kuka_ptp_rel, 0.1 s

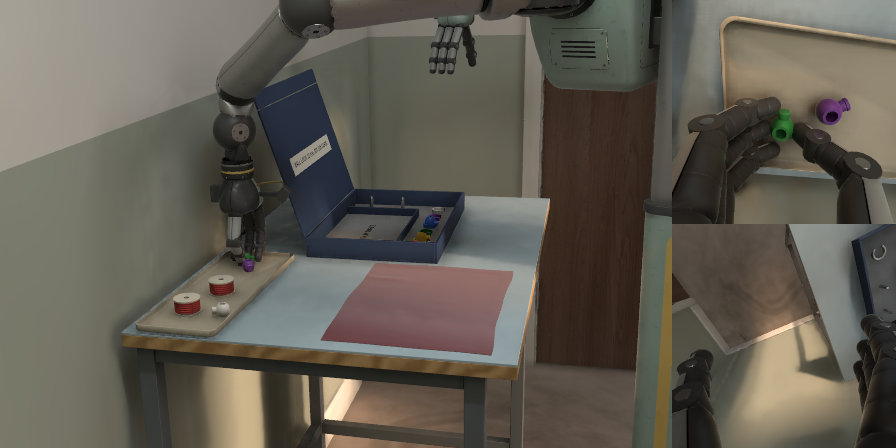R joints 132 48 -130 106 -76 24 51, 514 -318 298, 0 0 -100, 0 100 0, 126, tips 0 -75 145, 23 74 147, 0 74 147, -23 74 147. L joints 88 44 -121 72 -59 9 53, 578 388 22, -1 0 -100, -38 93 0, 15, tips 0 15 144, 23 -12 146, 0 -18 147, -23 -9 145. Torso joints 785. Base. Camera -499 1568 535, 57 -78 -28, -81 -58 -4

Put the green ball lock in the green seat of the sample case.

R: PTP_REL {A1 0.03, A2 0.01, A3 0.02, A4 0.06, A5 -0.02, A6 0.00, A7 0.05}
L: PTP_REL {A1 2.30, A2 1.27, A3 -0.40, A4 2.84, A5 -1.19, A6 -0.15, A7 0.97}
L: GRIP(1.0)
